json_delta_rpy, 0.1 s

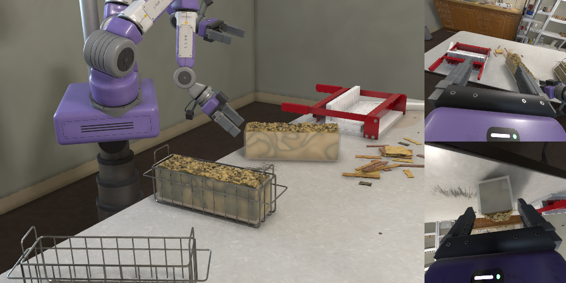R 394 -112 96, 69 -21 -69, 29 96 0, 94. L 443 179 330, 78 -58 -25, -61 -79 -6, 94. Camera 122 -1645 629, 12 93 -35, 99 -14 -4

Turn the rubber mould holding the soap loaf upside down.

{"right": {"position": {"x": 0.9, "y": -0.1, "z": -10.8}, "rotation": {"roll": -1.2, "pitch": -3.8, "yaw": 0.1}}}
